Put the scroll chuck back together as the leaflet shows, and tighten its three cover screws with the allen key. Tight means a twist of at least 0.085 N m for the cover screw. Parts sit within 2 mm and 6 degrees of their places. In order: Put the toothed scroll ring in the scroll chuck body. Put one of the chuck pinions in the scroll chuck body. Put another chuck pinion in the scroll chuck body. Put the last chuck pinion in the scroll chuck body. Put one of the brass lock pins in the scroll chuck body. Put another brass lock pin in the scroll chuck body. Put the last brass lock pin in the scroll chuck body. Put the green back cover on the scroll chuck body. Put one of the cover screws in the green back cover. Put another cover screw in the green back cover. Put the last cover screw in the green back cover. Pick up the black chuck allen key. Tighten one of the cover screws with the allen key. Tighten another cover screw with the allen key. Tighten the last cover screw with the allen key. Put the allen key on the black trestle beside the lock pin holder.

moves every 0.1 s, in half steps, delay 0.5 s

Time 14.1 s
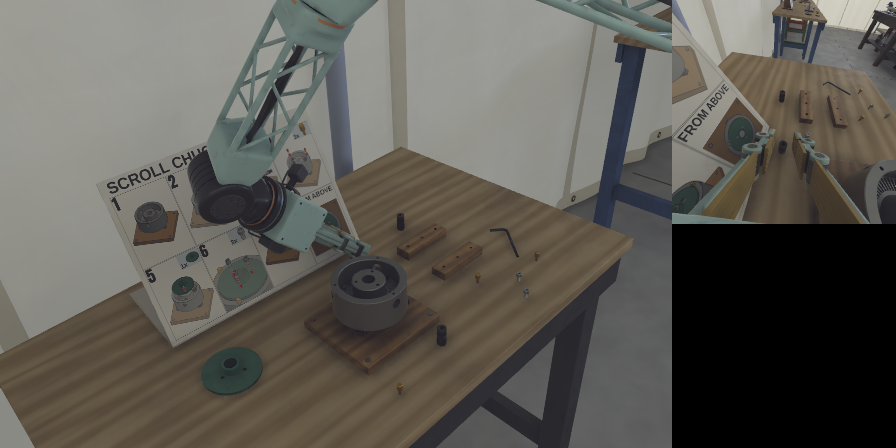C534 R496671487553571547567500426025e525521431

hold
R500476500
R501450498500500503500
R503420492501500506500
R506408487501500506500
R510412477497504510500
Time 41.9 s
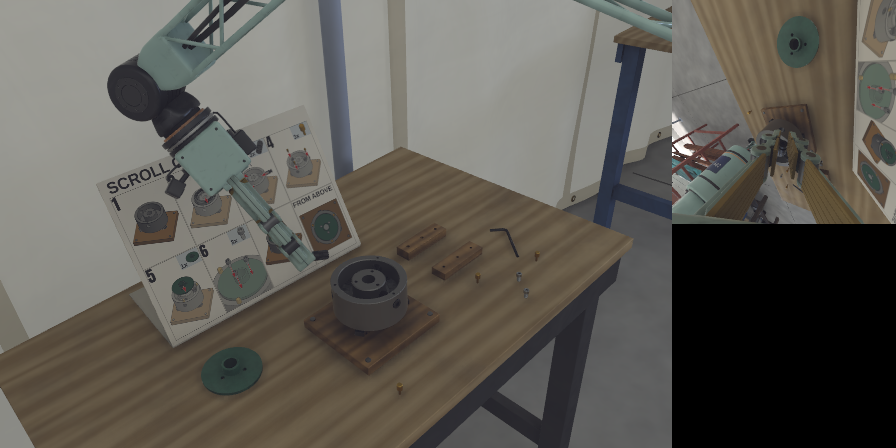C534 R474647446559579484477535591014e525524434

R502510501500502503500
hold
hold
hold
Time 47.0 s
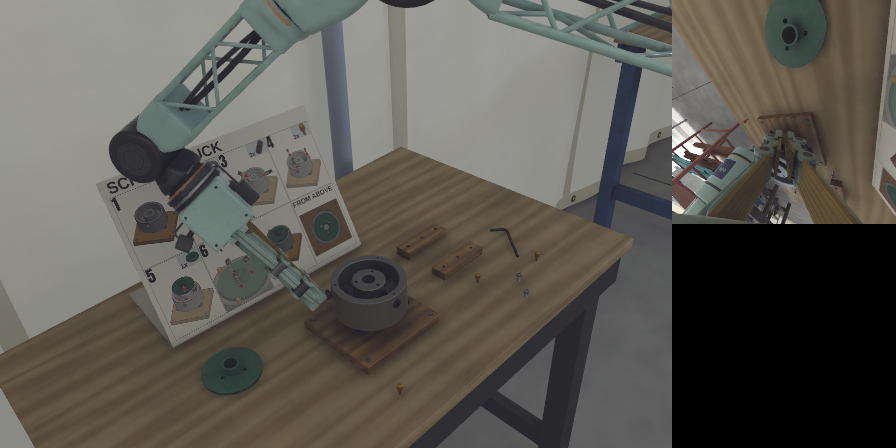C534 R480661442563576485481534592007e522529432

R477464497
R492436504
R523420513500500500517
R555414523500502503500
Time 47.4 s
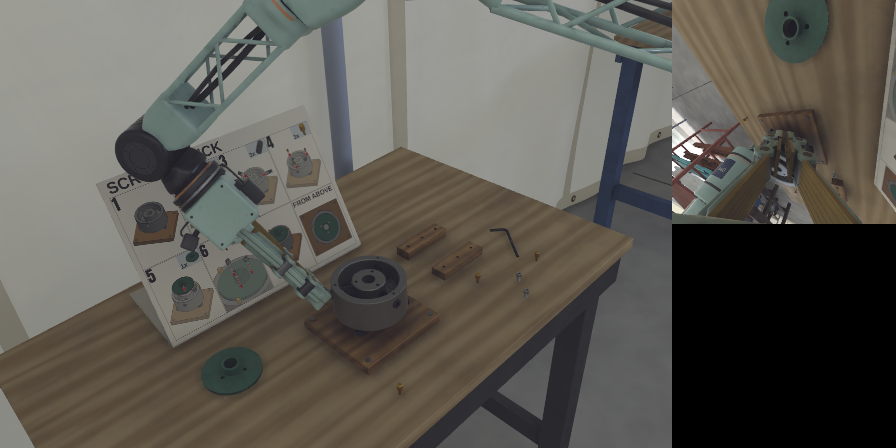C534 R481661442563576485481534592007e523529433

R573426530502504507500
R582444532506508512500
R580456531508510516500
R582468532509512520500
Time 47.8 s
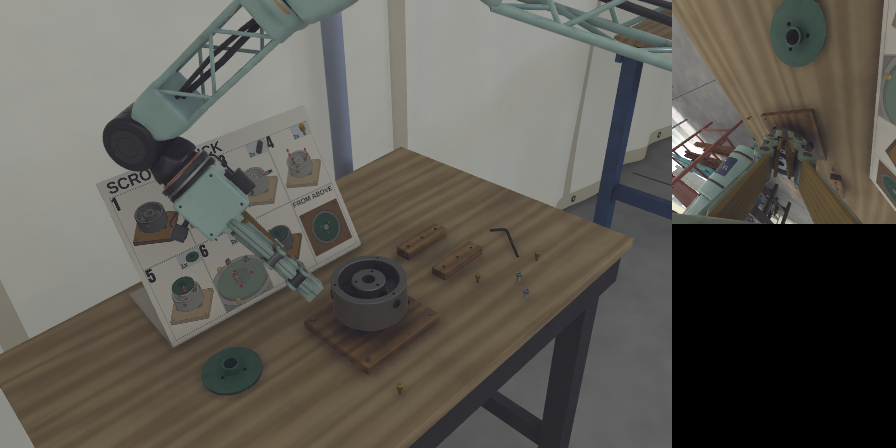C534 R480652442563576485481534592007e525522432

R588476534511512521500
R597482536511514524500
R601492539513514526500
R607502542515514527500
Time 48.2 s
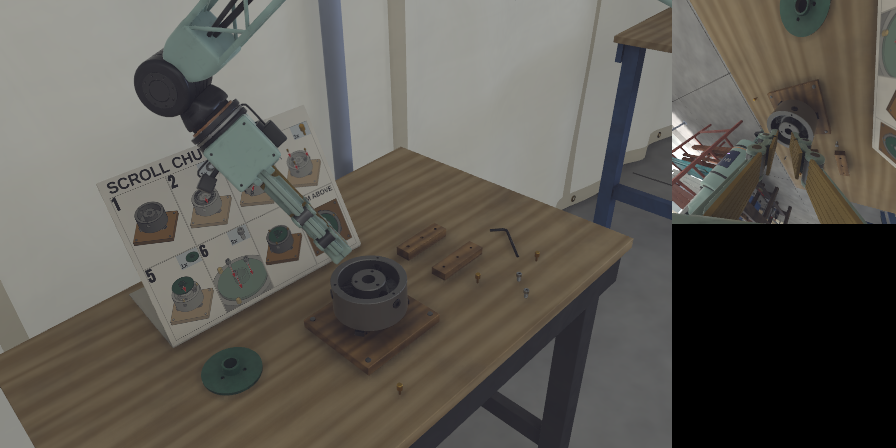C534 R495638448557581485482530594024e540497436

R607514539515514527500
R605526538513514526500
R601540537513514526500
R594552533515514527500
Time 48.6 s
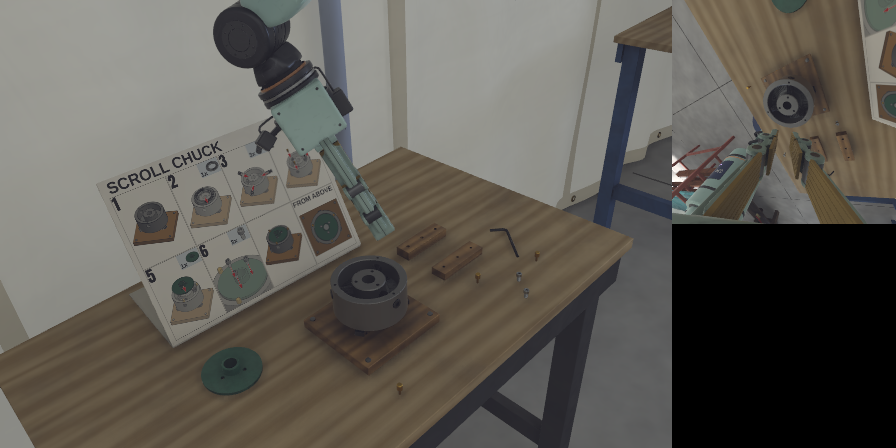C534 R513634455541590486487521597024e561473439

R583566527515514527500
R567576522513514523500
R543584514510510516500
R525580507507506508500
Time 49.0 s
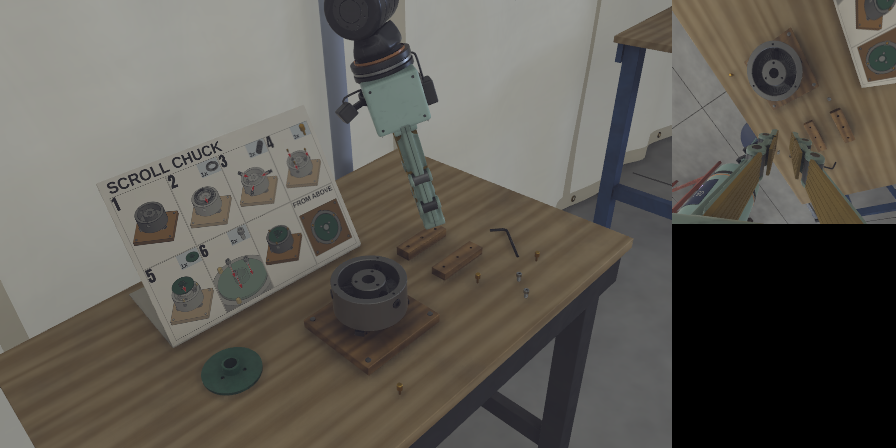C534 R535639463522597491495511599024e580459442

R509566502505502504500
R502548501
R500524500
R500508500
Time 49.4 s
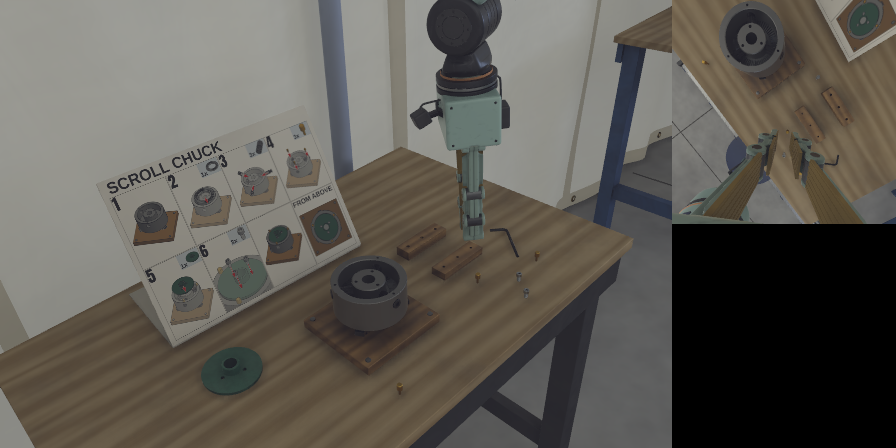C534 R551653469503600497504502600024e584459450

hold
hold
hold
hold
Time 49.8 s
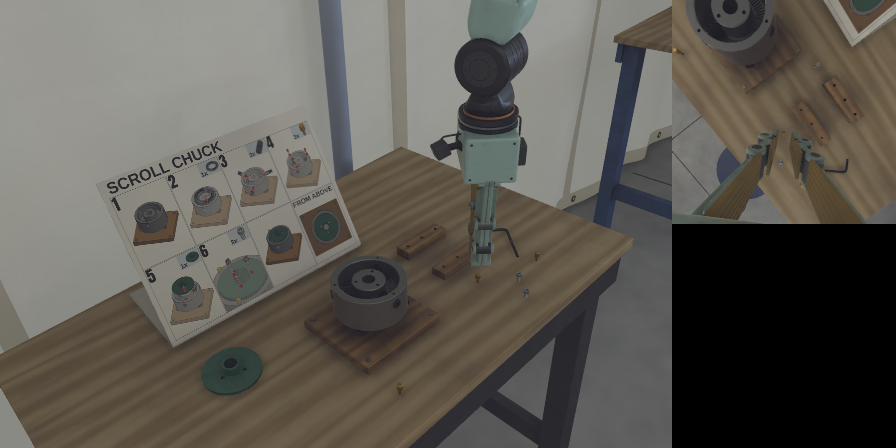C534 R553666469500600500506500600024e577466455

hold
R500512500
R500524500
R500534500
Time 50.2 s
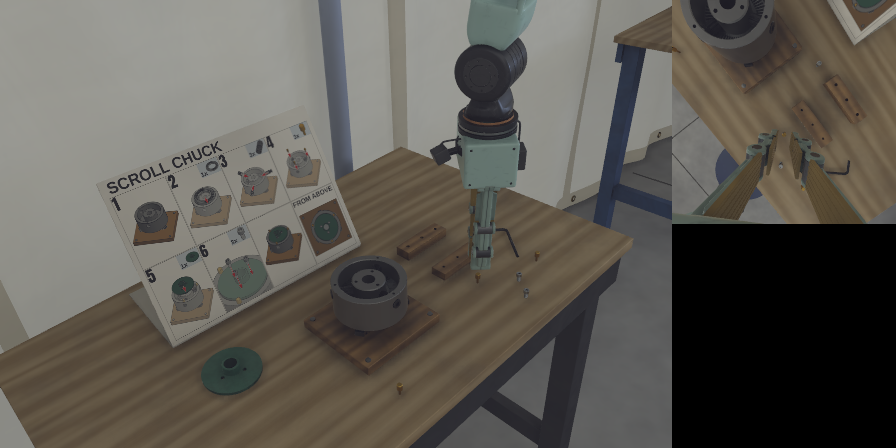C534 R553666469500600500506500600024e577467455

R500534500
R500528500500500500500
R500520500500500500476
R501510498
hold
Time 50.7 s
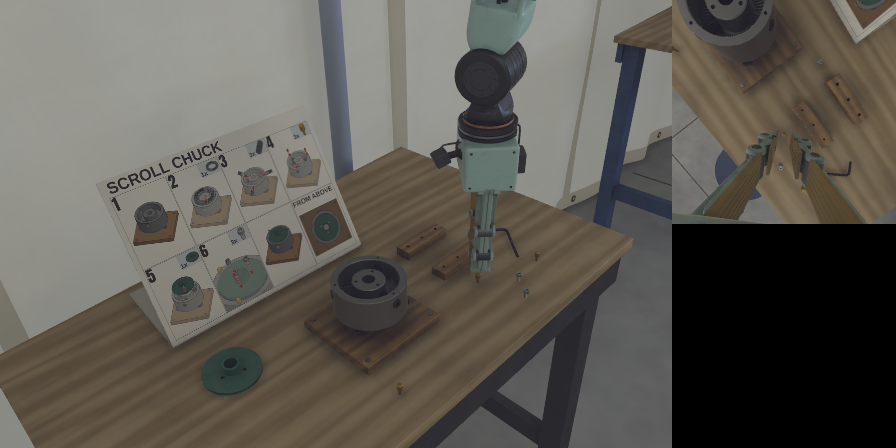C534 R553669469500600500506500600024e574470457

hold
hold
hold
hold
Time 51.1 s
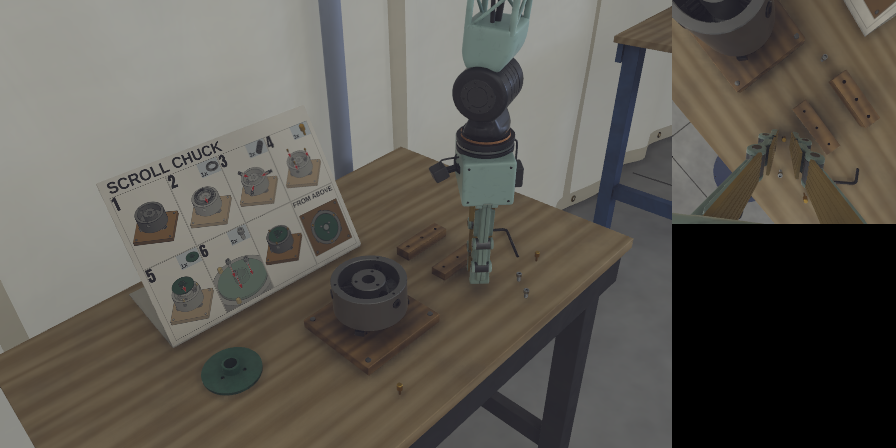C534 R553674469500600500506500600022e570474459

hold
R496478499
R487456497
R463438491
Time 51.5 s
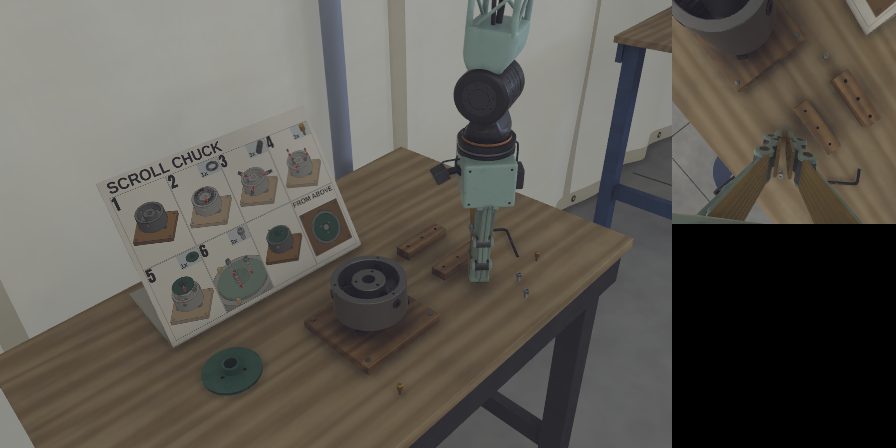C534 R553675469500600500506500600007e570474459

R436438485
R414436480
R405438478
R399440476
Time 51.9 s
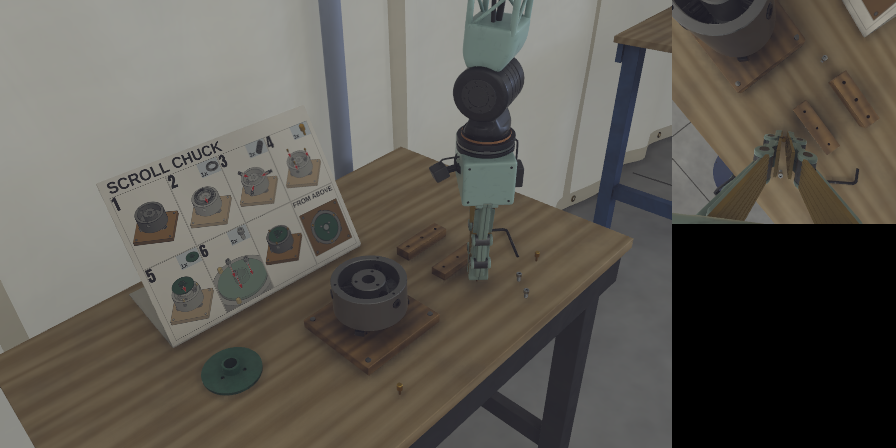C534 R552670469500600500506500600007e573470456

R399444476
R403450477
R414460480
R432476482
